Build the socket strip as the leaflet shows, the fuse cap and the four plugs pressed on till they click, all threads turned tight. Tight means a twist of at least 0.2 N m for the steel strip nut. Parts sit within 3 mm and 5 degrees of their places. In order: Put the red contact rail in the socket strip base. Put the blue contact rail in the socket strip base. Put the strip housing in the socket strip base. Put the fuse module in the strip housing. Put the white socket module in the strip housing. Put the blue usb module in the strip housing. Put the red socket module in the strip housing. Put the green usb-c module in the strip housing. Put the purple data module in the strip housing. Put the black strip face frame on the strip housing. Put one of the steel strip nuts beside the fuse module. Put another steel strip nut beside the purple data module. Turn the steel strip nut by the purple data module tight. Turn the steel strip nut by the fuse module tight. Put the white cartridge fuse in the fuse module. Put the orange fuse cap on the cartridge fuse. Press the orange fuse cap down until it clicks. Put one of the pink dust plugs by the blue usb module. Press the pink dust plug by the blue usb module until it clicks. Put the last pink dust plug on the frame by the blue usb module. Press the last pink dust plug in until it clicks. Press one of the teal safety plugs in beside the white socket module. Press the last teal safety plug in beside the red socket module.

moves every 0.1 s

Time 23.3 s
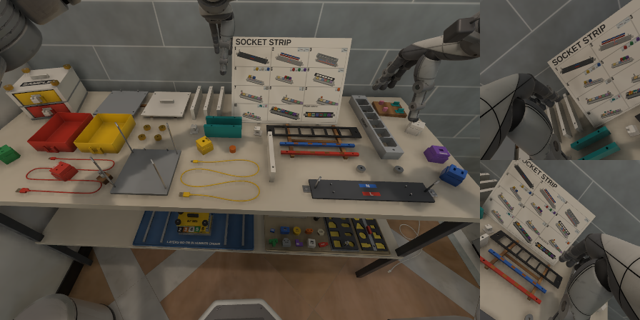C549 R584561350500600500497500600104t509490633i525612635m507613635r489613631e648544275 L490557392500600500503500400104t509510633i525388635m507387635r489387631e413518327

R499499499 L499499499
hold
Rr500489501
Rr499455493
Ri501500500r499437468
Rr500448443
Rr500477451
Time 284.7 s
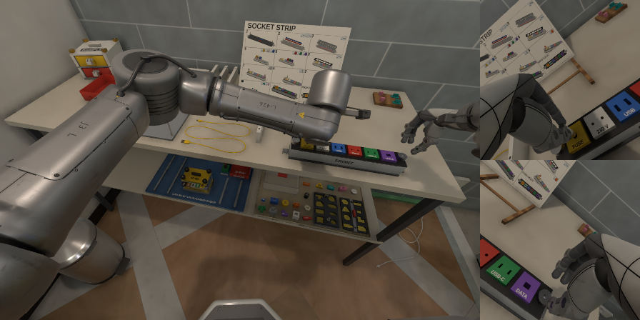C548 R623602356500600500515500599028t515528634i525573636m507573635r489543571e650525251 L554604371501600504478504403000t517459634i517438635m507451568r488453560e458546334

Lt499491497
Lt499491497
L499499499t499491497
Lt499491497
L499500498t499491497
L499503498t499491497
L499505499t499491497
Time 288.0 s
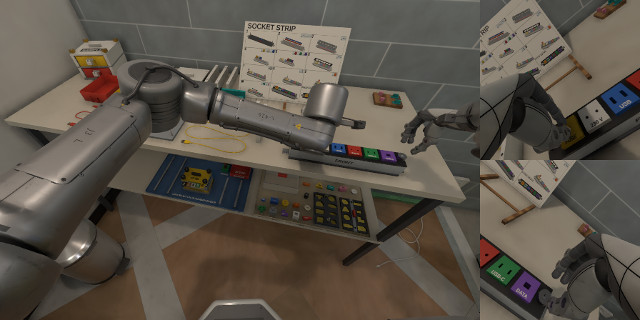C548 R623602356500600500515500599028t515528634i525573636m507573635r489543571e650526251 L554610371501600505478505403000t517458634i518439635m507451568r488454560e458550334

L499502498t500500499i501500500
L499500498t500501500i501500500
Li500500499
L499499499t500501500i500500499
L499498499t500502500i500498500
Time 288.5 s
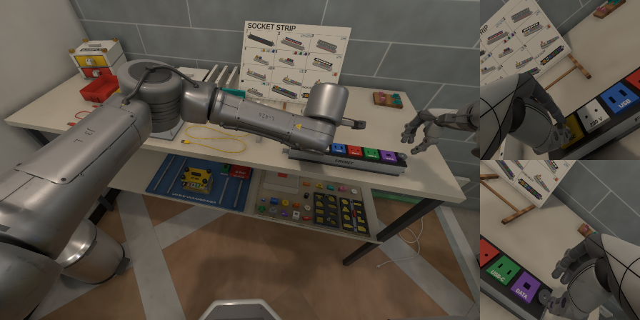C548 R623602356500600500515500599028t515528634i525573636m507573635r489543571e650525250 L554610371500600504478504403000t517460634i518436635m507451568r488454560e458550333

L498492498t499508500i500494500m500501503r500501503
L498487498i499493500m500501505r500501505
L499486499i498496500m500500506r501501506
L500487499i499500501m499500507r501501506e503490500
L499491499t500501501m499501507r500501505
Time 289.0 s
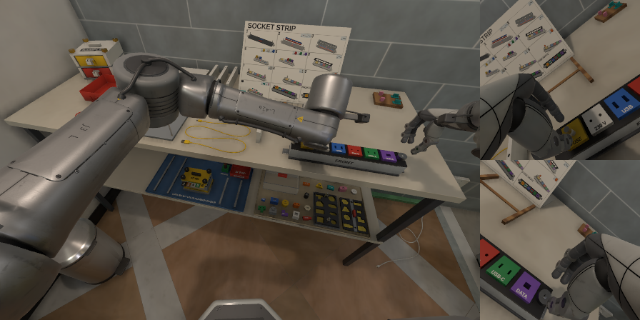C548 R623602356500600500515500599028t515528634i525573636m507573635r489543571e650525251 L554605370500600504478504403011t516468634i517429635m507452574r489455566e458546334

L499496499i500501500m500501504r500501505
Lm500500502r500501503
Lm500500502
L499499500
L501499505
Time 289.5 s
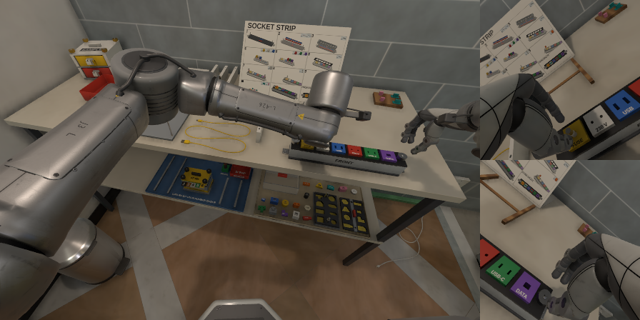C548 R623602356500600500515500599028t515528634i525573636m507573635r489543571e650525251 L554604371500600504478504403011t515468635i517430635m507454580r489457571e458545334

L503500511
L502503511
L501505507
L500507504500500499500
L500508502
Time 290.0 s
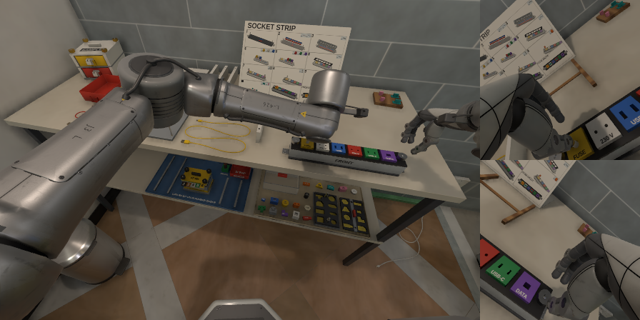C548 R623602356500600500515500599028t515528634i525573636m507573635r489543571e650525251 L555606376501600504478504403011t515469635i517430635m507454580r489457571e460547333

L499512500
L499515500
L499516500
L499515500
hold
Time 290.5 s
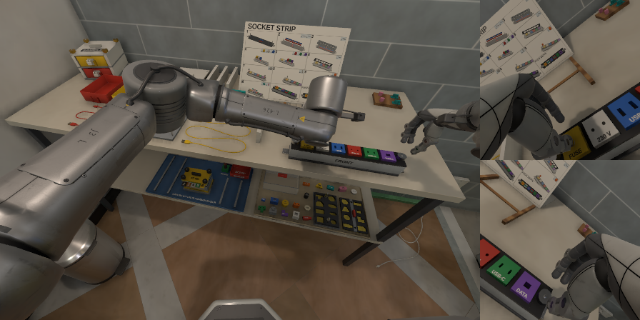C548 R623602357501600501515499599028t515528634i525573636m507573635r489543571e650526252 L556609377501600504478504403011t515469634i517430635m507454580r489457571e461550334

L499513500
L499513501
L499512501
L499506500
L499499500
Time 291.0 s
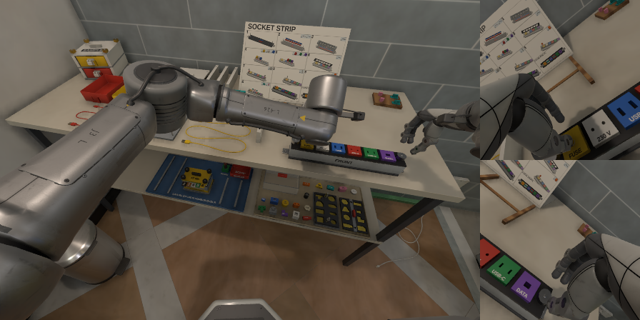C548 R623602357500600500515499599028t515528634i525573636m507573635r489543571e650526252 L556609377501600503478503403011t515469634i517430635m507454580r489457571e461550334

L499490500e500490500
L498482499e500486501
L498480497
L498484497
L499490499
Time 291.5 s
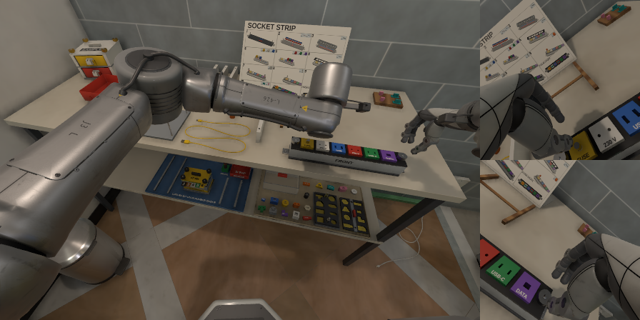C548 R623602356500600500515500599028t515528634i525573636m507573635r489543571e650525251 L555602376501600504478504403011t515469635i517430635m507454580r489457571e460544333

hold
L499499499
hold
L499498498
L499494499
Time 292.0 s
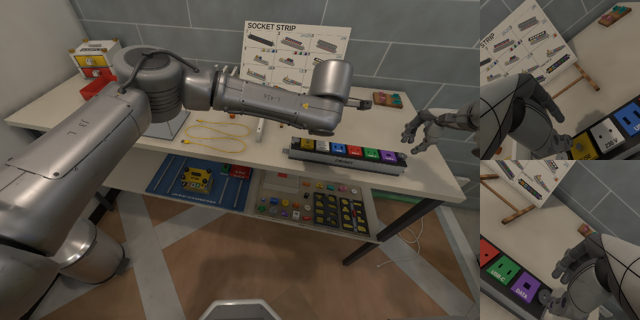C548 R623602356500600500515500599028t515528634i525573636m507573635r489543571e650525250 L555601376501600504478504403011t515469635i517430635m507454580r489457571e460544333

L499491499
L499493499
hold
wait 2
Lt500501500i500498501
Lt498510501i500488502m499499512
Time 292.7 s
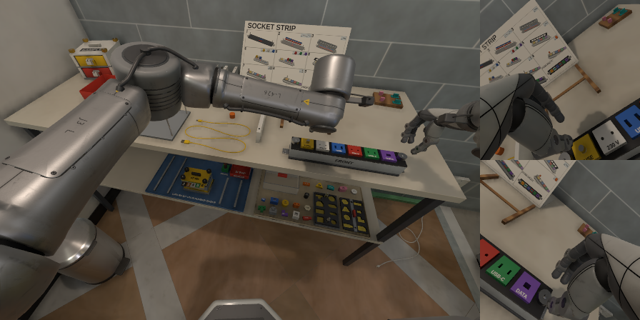C548 R623602356500600500515500599028t515528634i525573636m507573635r489543571e650525250 L555599376501600504478504403012t515469635i517428636m507454581r489457571e460543333

Lt496524502i501474502m498486536
Lt494534499i504466499m498454550
Lt495531497i508472497m499440539
Li507484497m502458516
Lm502475502
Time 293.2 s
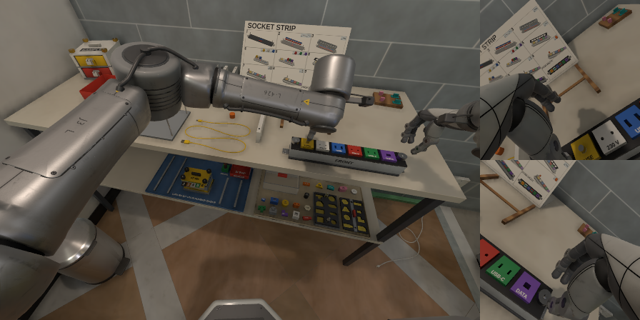C548 R623602356500600500515500599028t515528634i525573636m507573635r489543571e650525250 L555599376501600504478504403101t509509633i525388635m506396635r489457571e460543333

hold
Li501500500
hold
L494499502t501494501i500505501m500504500
L487499508t501491501i500508501m500508500
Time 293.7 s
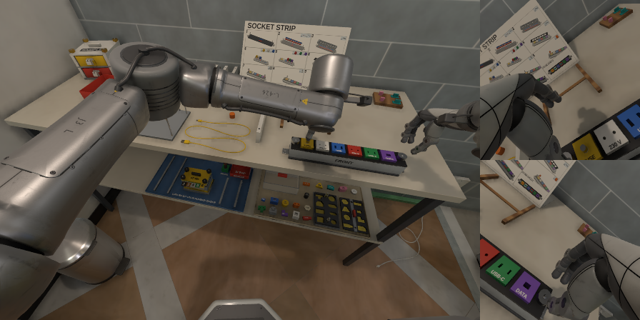C548 R623602356500600500515500599028t515528634i525573636m507573635r489543571e650525251 L554599377501600504478504403100t509507634i525391636m506390635r489457571e459543333

L477500516t502489500i500510500m500511500
L466500523499500500500t502490500i500510500m501511500
L460501528t502490500i500510500m501511500e471500504
L458501529t502490500i500510500m500511500
L458500529t502489500i500510500m500511500
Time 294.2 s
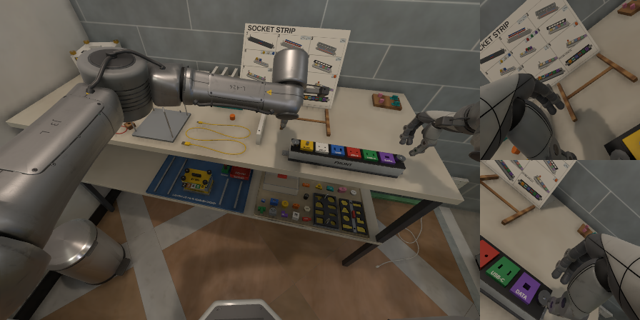C548 R623604356500600500515499599028t515528634i525573636m507573635r489543571e650526251 L535602391501600503478503403066t512490634i525408636m507408635r489457571e445545335

L459501529499500501500t502489500i500510499m500510500
L459500530t502489500i500510500m500510500
L458501530t501491500i500510500m500510500
L458500529500499500500t500498500i500505500m500505500e480499498
L458501529499500500500t500498500i500504500m500504500
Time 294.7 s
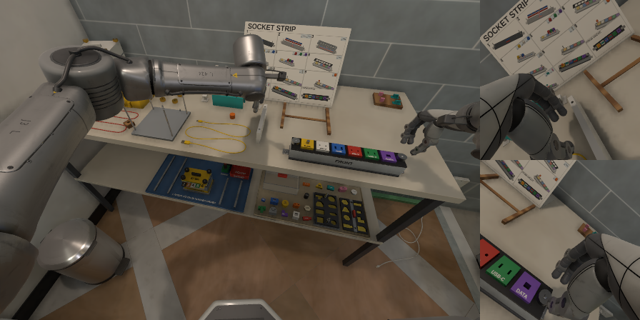C548 R623602356500600500515500599028t515528634i525573636m507573635r489543571e650525250 L512601408500600501478501402040t514478634i525422635m507422635r489457571e431543335

L458499529499500500500t500498500
L458499529t500493499i500504499m500504499r500500499
L462504527t500501500i500501500m500501500r500500501
L467509523500500500500t500499500i500501500m500501500r500500501
L477514515t500501501i500499501m500499501e500507500
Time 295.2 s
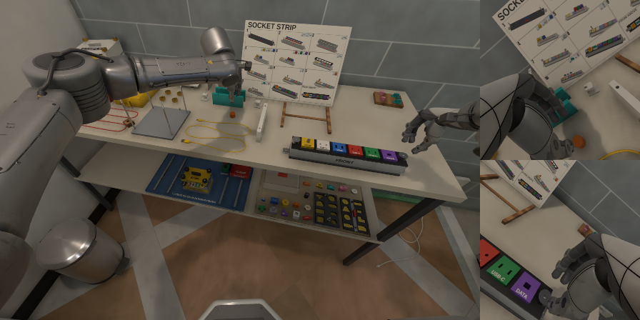C549 R623601356500600500515500599028t515528634i525573636m507573635r489543571e650525250 L492604423500600500478500402034t514475634i525424635m507425635r489457572e424546334

L489517506m500499500
L498514500
hold
hold
hold
hold
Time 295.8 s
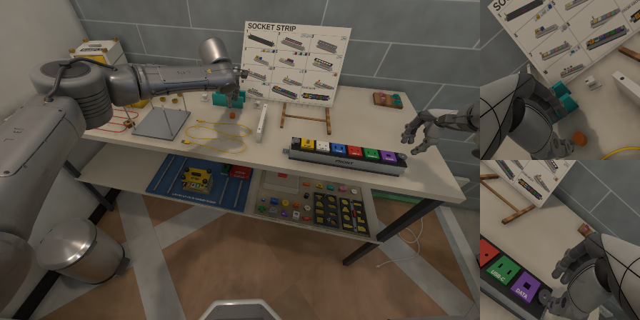C549 R623602356500600500515500599028t515528634i525573636m507573635r489543571e650525250 L491609424500600500478500402035t514475634i525424636m507424635r489457572e424549334

L499509499
L499520499
L499526499
L499526499
L499522499
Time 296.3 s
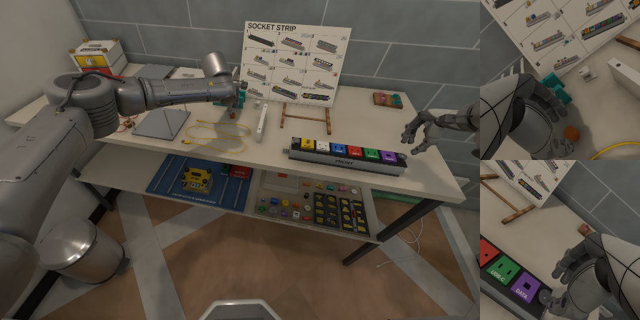C549 R623602356500600500515500599028t515528634i525573636m507573635r489543571e650525250 L491620424500600500478500402035t514475634i525424636m507424635r489457572e425556333

L500516498
L500508498
hold
hold
hold
Lt501496499i500506499m500503500
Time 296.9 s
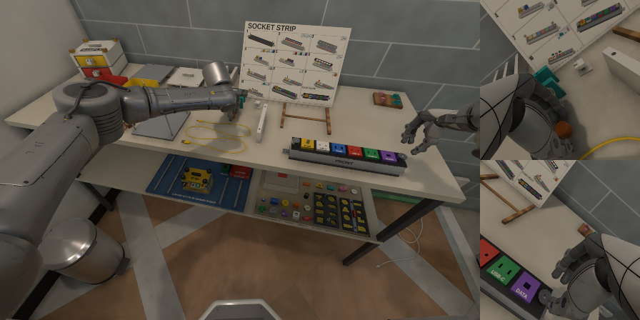C549 R623602356500600500515500599028t515528634i525573636m507573635r489543571e650525250 L492624424500600500478500402035t514475634i525424636m507424635r489457572e426559333

Lt501494499i500507499m500505500
Lt501495500i500506500
Li500504500m500505500
Lt500498500i500505500m500505500
Lt501497500i500505500m500505500
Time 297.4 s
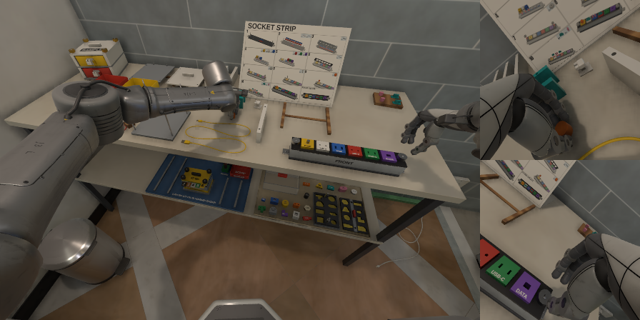C549 R623602356500600500515500599028t515528634i525573636m507573635r489543571e650525250 L491624424500600500478500402020t515469634i525434635m507432635r489457572e426559333

Lt501496500i500505500m500505500
Lt500501500i500505500m500505500
Lt500495499i500503499m500502499r500500499
Lt502482494i499507497m499506496r500500497
Lt503470489i498511495m499511494
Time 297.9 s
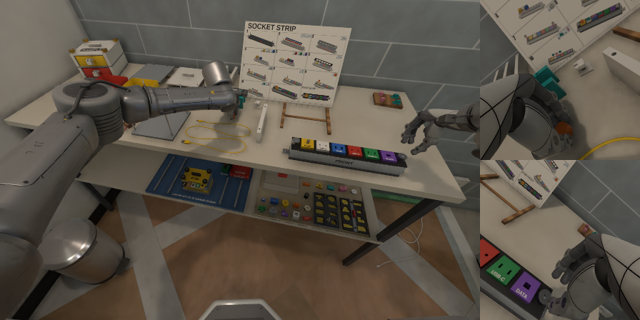C549 R623602356500600500515500599028t515528634i525573636m507573635r489543571e650525250 L491624424500600500478500402015t516467634i526437635m506434635r489457570e426559333

Lt503469488i497513495m499513494r500500497
L499494498t503471489i497514495m500514494r500500497
L499484498t503472489r500500497
L499473499t503472489i497515494m499515493r500500497e501483502
L499466499t503472489i497514494r500499497e500478501
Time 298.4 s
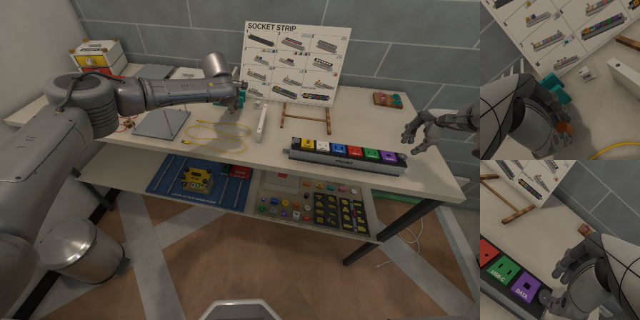C549 R623602356500600500515500599028t515528634i525573636m507573635r489543571e650525250 L491616424500600500478500402013t516465634i526438635m506434635r489456565e425555333

L501463497t503472489m499515493r500499497
L504462494t503472488r500499497
L513469487t502472488r500499497
L526481476t502472489
L535491469t502472489r500499499e513493502
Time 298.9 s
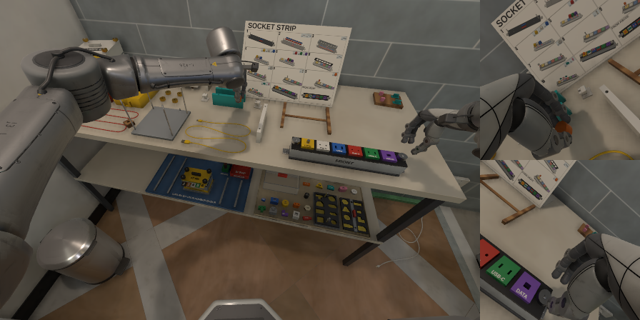C548 R623602356500600500515500599028t515528634i525573636m507573635r489543571e650525250 L500601417500600500478500402013t516465634i526438635m506434635r489455561e424545334

L539497466499500500500t502472489r500499499e516494502
L540499465t502472489
L539499465t502472489
L539499466t502472488
L539499466t502472488
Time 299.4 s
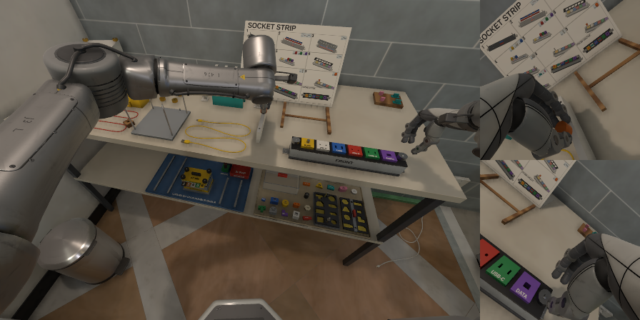C548 R623602356500600500515500599028t515528634i525573636m507573635r489543571e650525250 L522601398500600500478500402013t516465633i526438635m506434635r489454560e433543335

L539499465t502472489
L539499465t502472489e530497500
L540499465t502472489
L539499466t502472489
L538500466t502472489
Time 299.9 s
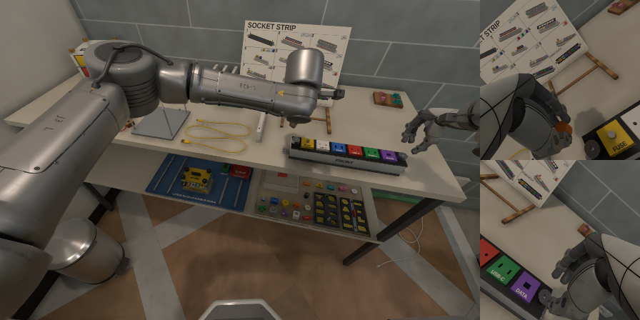C548 R623602356500600500515500599028t515528634i525573636m507573635r489543571e650525250 L542601382500600500478500402013t516465633i526438635m506434635r489454560e449543335

L537501467t502472489
L528506475499500500500t502472489
L513513487t502472489e516505497
L502513496500500500500t502472489e507506500
L499506499t502472489
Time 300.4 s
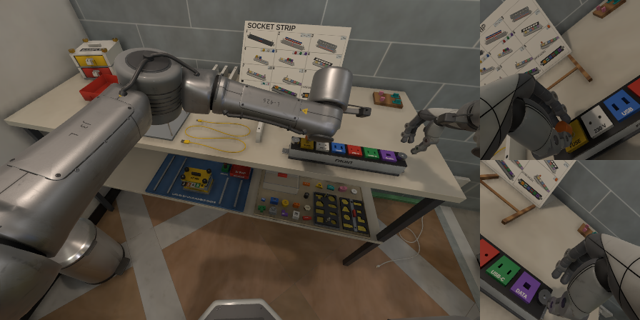C548 R622602356500600500515500599028t515528634i525573636m507573635r489543571e650526251 L554606372499600499478499402013t516465633i526438635m506434635r489454560e460545333

Lt502472489
Lt502472489
Lt502472489
L499500499499500499500t501472489
L499502499498500499500t501472489
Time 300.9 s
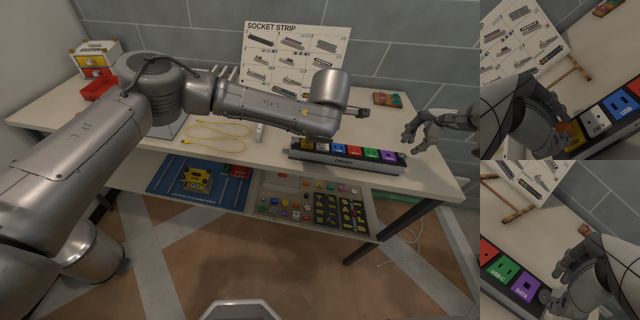C548 R623602356500600500515500599028t515528634i525573636m507573635r489543571e650525251 L555607372500600498478498402013t516465633i526438635m506434635r489454560e460546333

L498504499498500499500t501472489
L499505499t501472489
L499503499t501472489i496514494
L499501499t501472489
Lt501472489
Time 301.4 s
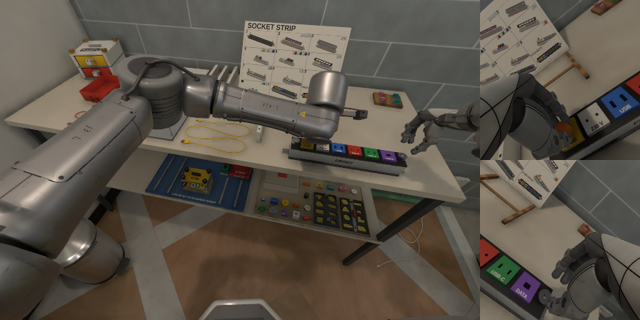C548 R623602356500600500515500599028t515528634i525573636m507573635r489543571e650525251 L555609371501600497478497402013t516465634i525437635m506434635r489454560e459548333

Lt501472489
Lt501472489
L499500499t501472489
L499502499t501472489
L499504499t501472489
L499505499t501472489
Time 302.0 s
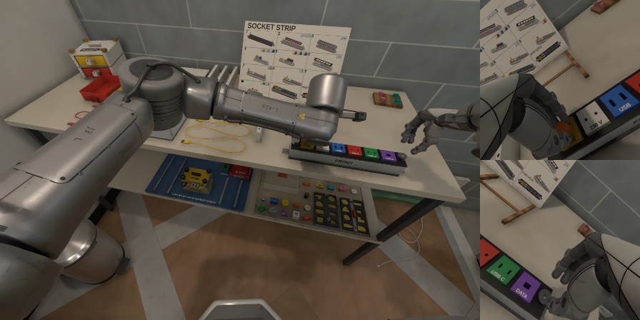C548 R623602356500600500515500599028t515528634i525573636m507573635r489543571e650525251 L555610372501600497478497402013t516465634i525438635m506435635r489454560e460549333

L499505499t500472489
L498506499t500472489
L499506499499500500500t500472489
L499506499t500472489
Lt500472489i498513495
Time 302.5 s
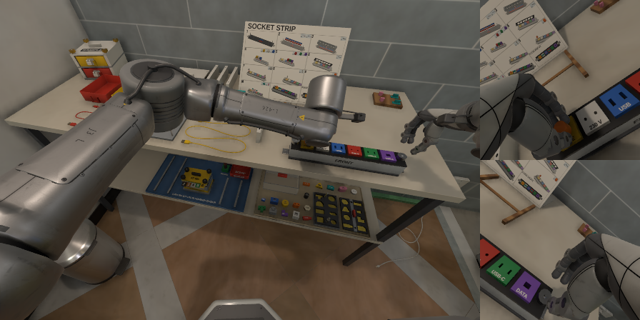C548 R623602356500600500515500599028t515528634i525573636m507573635r489543571e650526251 L555611372501600497478497402013t516465634i525438635m506435634r489454560e460550334

Lt500472489
Lt500472489
L499504498t499485496i499507498m500507498
L499503498t500501500i499500500m500501500
L499501499i500499500m500499500
L499500499
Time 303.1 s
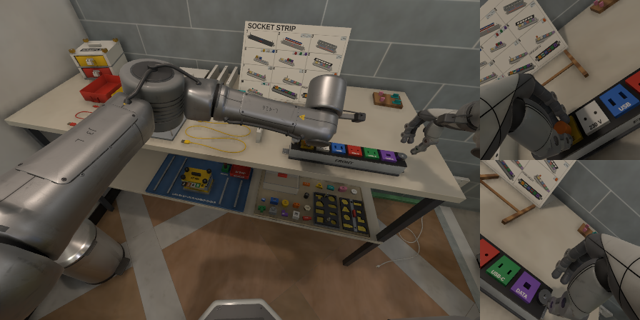C548 R623602356500600500515500599028t515528634i525573636m507573635r489543571e650526251 L555611372501600496478496402016t516468634i525437635m506434634r489454560e460549333

L498499498t500499500i500499500m500499500
Lt500500499i500499500m500499500
L499496499t499504500i499494500m500495500r500500501
L499491499t499508500i500488500m500490501r500502505
L499487499t499506500i500488500r500501506
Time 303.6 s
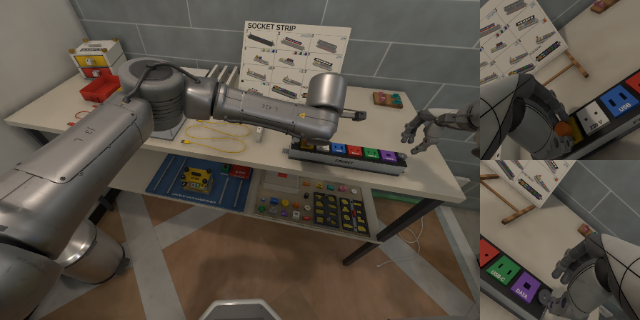C548 R623602356500600500515500599028t515528634i525573636m507573635r489543571e650525251 L555610371501600496478496403023t515470634i525433635m506430634r489454561e459549333

L499487499t500502500i501494500m501496500r500501506
L499490498m501500500r500501506
hold
Lr500501503
hold
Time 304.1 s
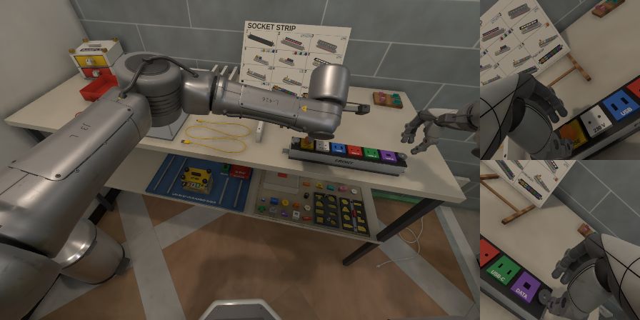C548 R623602356500600500515500599028t515528634i525573636m507573635r489543571e650525251 L555605371501600496478496402033t515474634i526424635m507424635r489457571e459547333

hold
L501499506e506497499
L502500513
L501502513
L500504510
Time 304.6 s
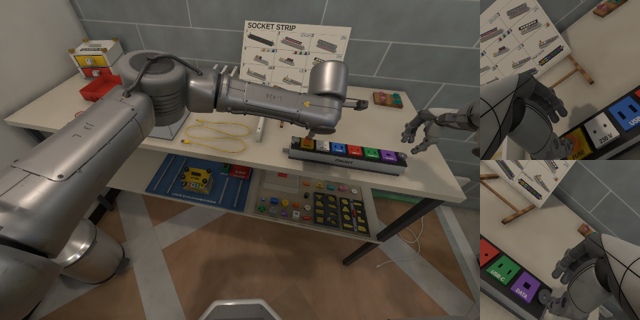C548 R623602356500600500515500599028t515528634i525573636m507573635r489543571e650525250 L556606376501600496478496403033t515474634i526424635m507425635r489457571e461546333

L500506505
L500509501
L500513499
L499516500
L499516500t500497501
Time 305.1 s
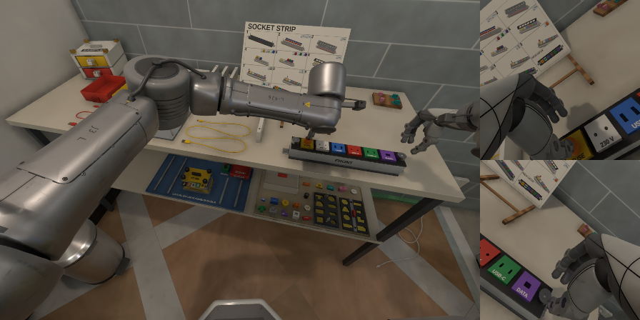C548 R623602357501600501515499599028t515528634i525573636m507573635r489543571e650526252 L556607378501600495478495403035t514476633i526424635m507425635r489457571e463548334

L499516500
Lt500497501
L499514500t500496501
L499508499
L499501499t501495501
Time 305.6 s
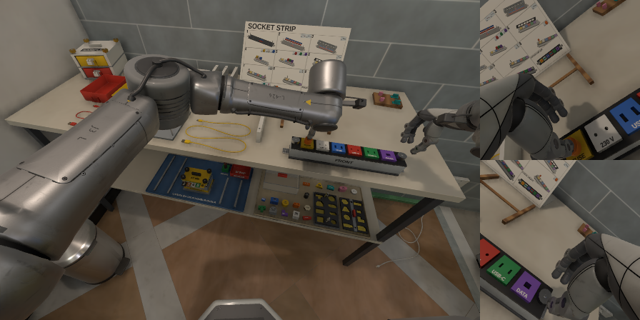C548 R623602357500600500515500599028t515528634i525573636m507573635r489543571e650526252 L556607378500600494478494403035t514475634i526424635m507425635r489457571e463547333

L499492499
L498484499
L498480497t500500499
L499483497t500502499e500489500
L499490498
